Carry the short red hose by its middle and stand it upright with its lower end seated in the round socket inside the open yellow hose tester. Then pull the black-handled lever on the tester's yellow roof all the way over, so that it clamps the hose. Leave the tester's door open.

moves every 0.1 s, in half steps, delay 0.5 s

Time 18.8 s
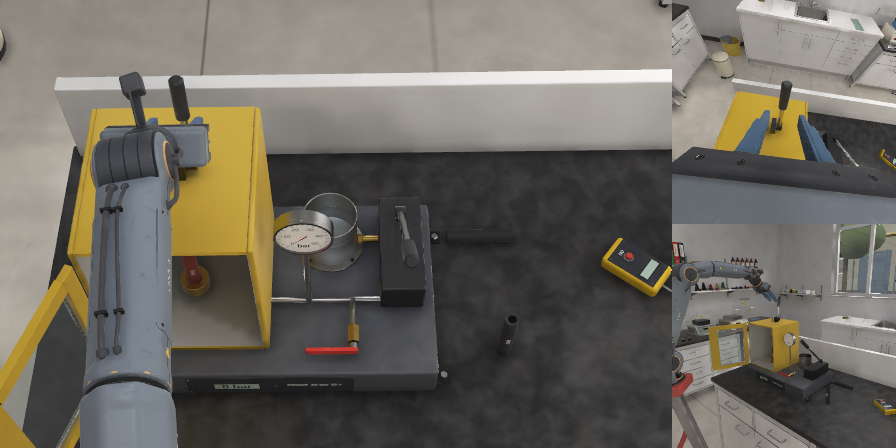C557 R441764458500567574600500501052e453719300

R499526558
R501524554
R501516542
R500514530
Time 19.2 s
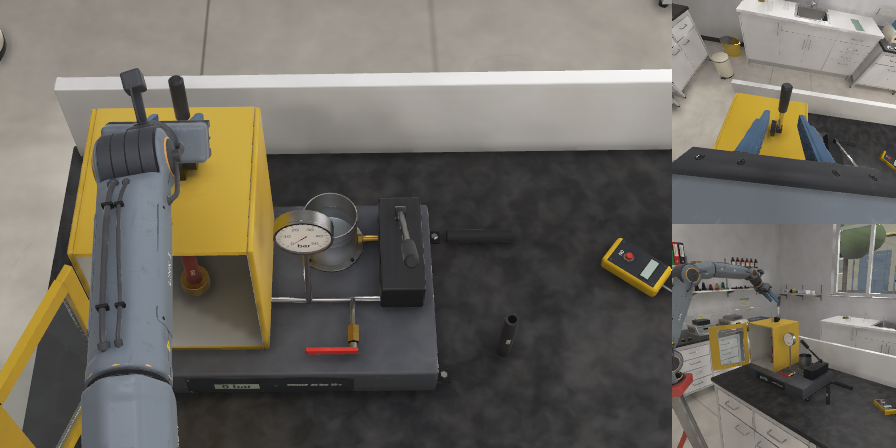C557 R441765461500567574600500501052e452721303

R500506513
hold
hold
R500500500500500500460
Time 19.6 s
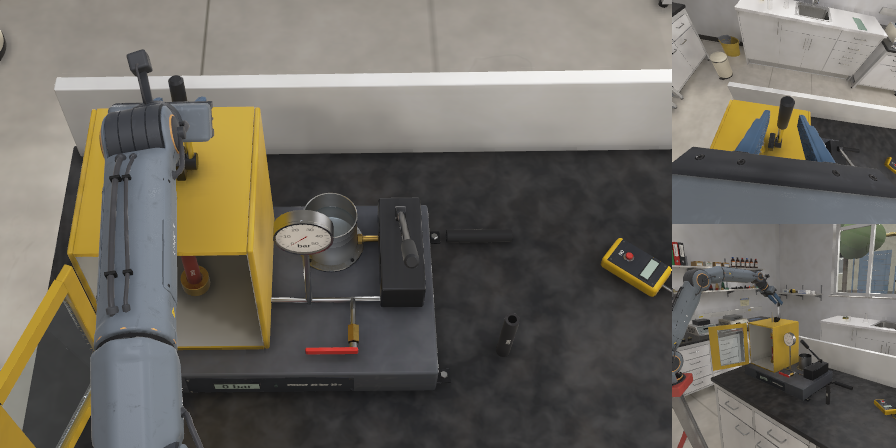C557 R440771475500567574600500501052e451729318

R500500500500500500460
R500500500500500500460
hold
R500500500500500500465
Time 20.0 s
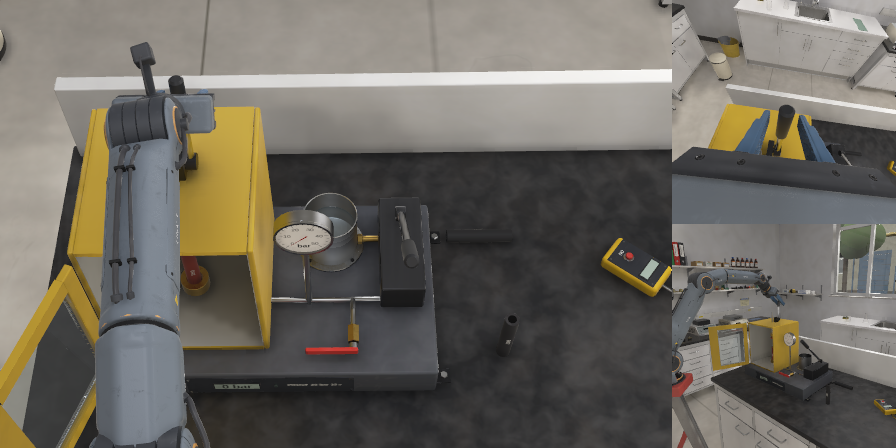C557 R440772477500567574600500501052e451730319

hold
hold
hold
hold
hold
